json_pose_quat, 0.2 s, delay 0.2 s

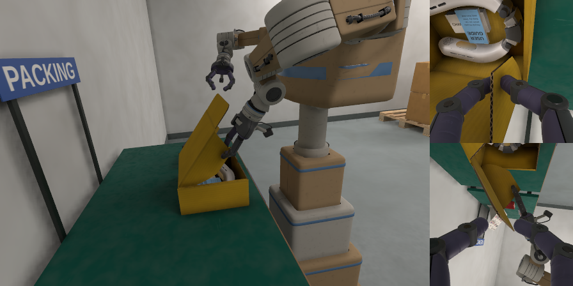R 322 -126 350, 27 78 -57, -96 23 -14, 28, tips 0 -23 146, 0 22 146. L 362 139 187, 49 -29 -82, 12 96 -27, 0, tips 0 6 145, 0 -8 146. Base. Camera 466 800 475, -11 -93 -35, -99 14 -8
{"right": {"position": [0.322, -0.126, 0.350], "rotation": [0.400, -0.575, 0.674, 0.234], "gripper": 0.028, "thumb": [0.000, -0.023, 0.146], "index": [0.000, 0.022, 0.146]}, "left": {"position": [0.362, 0.139, 0.187], "rotation": [0.260, 0.021, 0.954, -0.148], "gripper": 0.000, "thumb": [0.000, 0.006, 0.145], "index": [0.000, -0.008, 0.146]}, "base": [0.000, 0.000, 0.000]}

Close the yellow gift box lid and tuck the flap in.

{"right": {"position": [0.334, -0.052, 0.337], "rotation": [0.438, -0.673, 0.561, 0.200], "index": [0.000, 0.022, 0.147]}, "left": {"position": [0.363, 0.139, 0.186], "rotation": [0.259, 0.020, 0.954, -0.148], "thumb": [0.000, -0.007, 0.139], "index": [0.000, 0.015, 0.134]}}
